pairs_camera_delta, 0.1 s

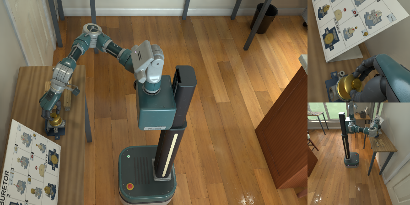R -472 58 1405, -9 59 80, -62 59 -51, 26, tips 14 26 124, 24 68 125, 6 68 125, -10 40 64, -22 39 57. Base. Camera 2193, 9 -58 -81

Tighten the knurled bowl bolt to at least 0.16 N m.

position x=-1 y=+0 z=+0 rotation rx=+2.0 ry=-14.6 rz=-19.6 grip=-1 thumb thumb_x=+0 thumb_y=+0 thumb_z=+0 index index_x=+0 index_y=+0 index_z=+0 middle middle_x=+0 middle_y=+0 middle_z=+0 ring ring_x=+0 ring_y=+0 ring_z=+1 little little_x=+0 little_y=+0 little_z=+1 | base forward=+0 left=+0 turn_left=+0.0
